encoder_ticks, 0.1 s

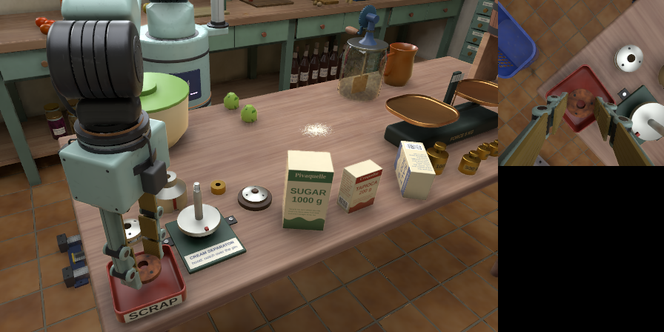R joints 22 62 59 0 60 -63, 974 -384 71, -1 0 -100, -66 75 1, 53. Torso joints 149. Camera 1420 -435 555, -72 40 -57, 48 88 2
2299,2749,2714,2045,2736,1328,53,149

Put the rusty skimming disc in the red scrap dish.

2298,2747,2720,2042,2727,1332,44,149
